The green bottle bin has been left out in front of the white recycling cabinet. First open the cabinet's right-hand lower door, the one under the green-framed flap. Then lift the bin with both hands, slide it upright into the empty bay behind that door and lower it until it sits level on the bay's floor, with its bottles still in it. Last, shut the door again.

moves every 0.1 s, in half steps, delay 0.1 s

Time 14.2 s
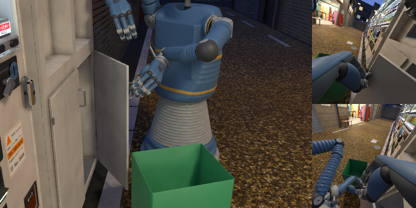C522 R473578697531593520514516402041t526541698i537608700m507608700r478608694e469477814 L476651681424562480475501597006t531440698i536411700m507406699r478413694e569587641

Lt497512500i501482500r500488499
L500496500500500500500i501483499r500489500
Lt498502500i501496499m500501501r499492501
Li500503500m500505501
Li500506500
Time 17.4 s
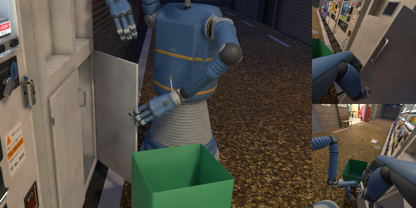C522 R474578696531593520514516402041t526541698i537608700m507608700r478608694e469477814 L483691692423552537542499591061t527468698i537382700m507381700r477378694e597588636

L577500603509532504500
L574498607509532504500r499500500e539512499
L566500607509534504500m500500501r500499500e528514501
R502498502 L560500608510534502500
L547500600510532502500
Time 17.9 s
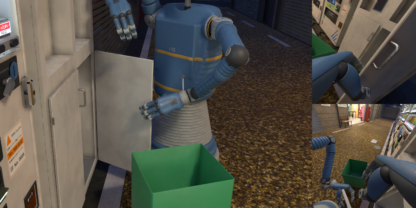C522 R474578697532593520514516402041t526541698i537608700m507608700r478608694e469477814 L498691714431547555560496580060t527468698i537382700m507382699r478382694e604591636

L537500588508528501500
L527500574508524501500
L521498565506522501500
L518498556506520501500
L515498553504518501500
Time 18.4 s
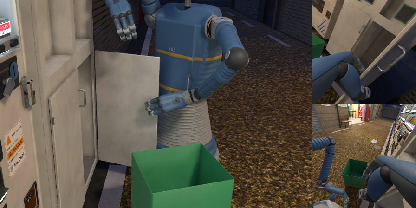C522 R474578697531593520514516402041t526541698i537608700m507608700r478608694e469477814 L506691731441542569573493567060t527468698i537382700m507382700r478381694e603594636

L513500549504516501500
L511498543502512500500
L507498530502510500500
R502496502
hold
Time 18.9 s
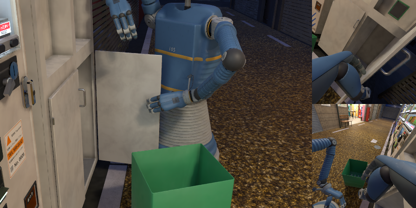C522 R474578697531593520514516402041t526541698i537608700m507608700r478608694e469477814 L509691741448540575580492560060t527468698i537382700m507382700r478381694e600596637

hold
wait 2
Li500501500
L504498503t500496500i501500500m500505500r500505500
L515498495i500502500m500502499r500506500
L531498485t500495499i500503500
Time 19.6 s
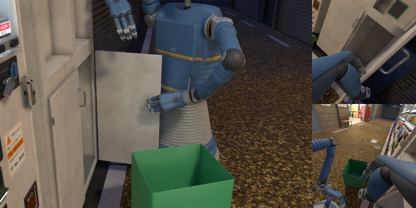C522 R474578696531593520514516402041t526541698i537608700m507608700r478608694e469477814 L509691741449540576581491558057t527466698i537381700m507385700r478384694e600595637

L552496471498496500500t500495499i500505499m500501499r500504500
L573496456496494499500r499500500
L590496439494488499500t500497500i500502500r500499500e622464498
L603498423492486501500t500502501m500501501
L605496411488480500500t500495499i500502500m500501500
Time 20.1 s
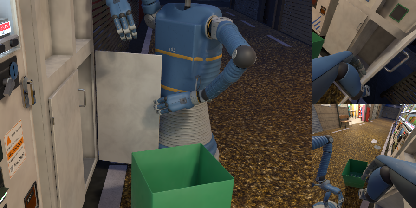C522 R474578696532593520514516402041t526541698i537608700m507608700r478608694e469477814 L521691733446542573578493562048t527461697i537386699m507386699r478387694e612592636

L605498403484476499500t501484497i500509499m500505499
L598496396482474497500t500502500i500501500m500501500
L593496391478472496500
Re498506487 L583494389476474496500e594436529
Re498506487 L575494388475476493500e548432517
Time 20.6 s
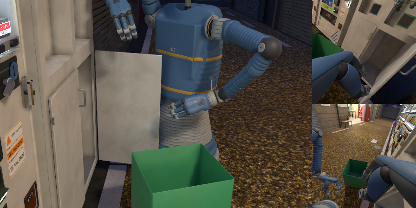C522 R474578696532593520514516402041t526541698i537608700m507608700r478608694e468477814 L541691712436551558567500574047t527461697i537388699m507388699r478386694e643582641

L568494384475480493500e489420496
R497498504 L563496377473484491500e465416490
L558494370474490489500
L554494368472496485500
L551492363473504481500
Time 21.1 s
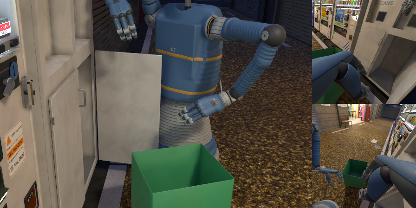C522 R474578696532593520514516402041t526541698i537608700m507608700r478608694e468478814 L554692688434563540558509581049t527463697i537388699m507388699r478386694e645566642

L547490362473510479500
L542488357476516475500
L538488357476520473500
L536486356477524471500e396404512
L534486356477528469500e398416516
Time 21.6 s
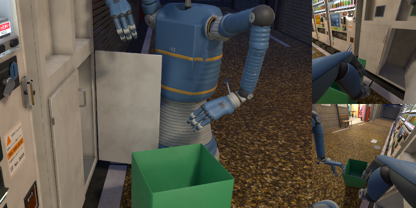C522 R474578696531593520514516402041t526541698i537608700m507608700r478608694e468477814 L565691661447578534566512574049t527463697i537388699m507388699r478386694e628545641

L532486355475530467500
L532486355476530465500
L532486355474530465500
L530486357474530467500
L530490359474530467500
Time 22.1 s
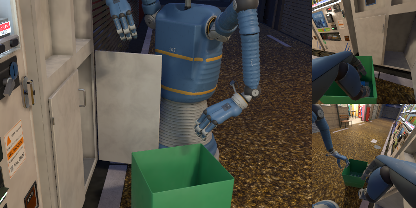C522 R473578697531593520514516402041t526541698i537608700m507608700r478608694e469478814 L573690633473591531582505557049t527463697i537388699m507388699r478386694e608531644

L530494359474528467500
L531502361472526466500e427516501
L533510364471526468500
L534524370471526470500
L534540378470524472500
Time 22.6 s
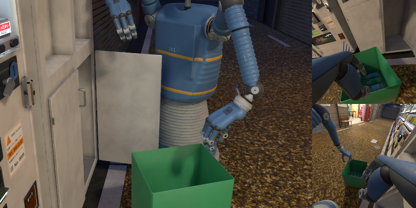C522 R474578697531593520514516402041t526541698i537608700m507608700r478608694e469477814 L582692605499598519592494539049t527463698i537388699m507388699r478386694e591531645

L532558402473518479500
L527570430479514484500
L520568459
L514556480489504494500
L507534493
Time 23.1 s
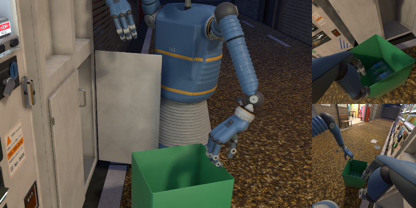C522 R474578696531593519514516402041t526541698i537608700m507608700r478608694e469477814 L588704588513599507594486530049t527463697i537388699m507388699r478386694e586543642

L502516498
hold
hold
L500496502
hold
hold
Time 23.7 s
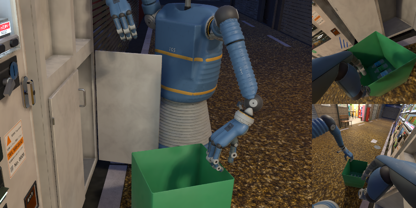C522 R474578697531593520514516402041t526541698i537608700m507608700r478608694e469477814 L589707587514599504594486530049t527463698i537388699m507388699r478386694e586546640

hold
hold
L499494504
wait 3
L500496502
hold
L502502502t500496500i500503500m500504500r500505500
L504514503e510528490
L506534503i500503500
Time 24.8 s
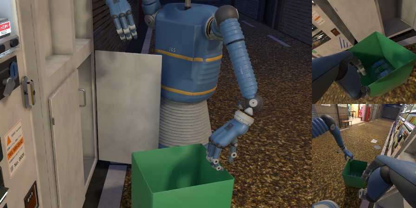C522 R474578697531593520514516402041t526541698i537608700m507608700r478608694e469477814 L589707587514599504594486530048t527462698i537388699m507389699r478387694e586546640

L508554501t500499500i500500501m499500500
L512574502t500490498i500505499m500503499
L513590504t500499500i500501500m500501500
L515594505t500492499i500505499m500503500r500505500
L513590506t499500502i500504501m500505501r500507500
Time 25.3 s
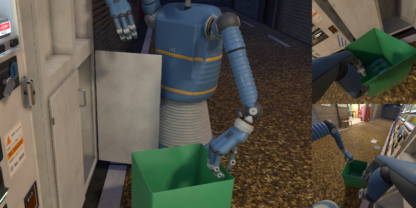C522 R474578697531593519514516402041t526541698i537608700m507608700r478608694e469477814 L591719587514599505594485530035t527454697i537393699m507393699r478391694e589556638

L513578506t500492501i500510500m500511500r500511500
L509560506t500500501i500503501m500501500r500504500
L508540503t501486496i500507498m500504498r500504500
L506520503t500499500i500502500m500502500r500502500
Lt500495499i500504499m500502500
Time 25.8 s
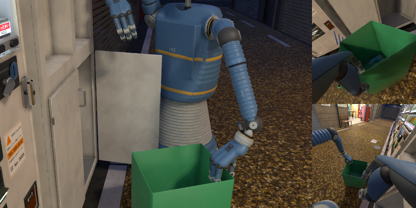C522 R474578697531593519514516402041t526541698i537608700m507608700r478608694e469477814 L593734588514599505594485530023t527449697i537400699m507399699r478401694e591570636

Lt501488497i500508498m500504499
Lt500499501i500503501m500504501r500505500
Lt499502502m500503501r500505500
Lt499510503i500500502m500503501r500506500
Li500505500m500505500r500506500
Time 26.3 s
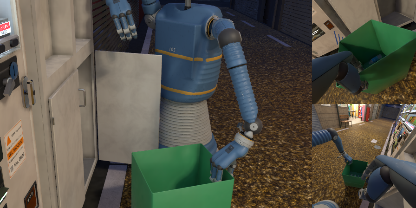C522 R474578697531593520514516402041t526541698i537608700m507608700r478608694e469477814 L593736588514599504594486530011t527442697i537406700m507405700r478406694e592571636

Li500506500m500505500r500505500
Li500506500m500505500r500506500
Li500501500m500506500r500500499
L502496502m500502500r500499499
Lt501488497i500507497m500502498r500503499
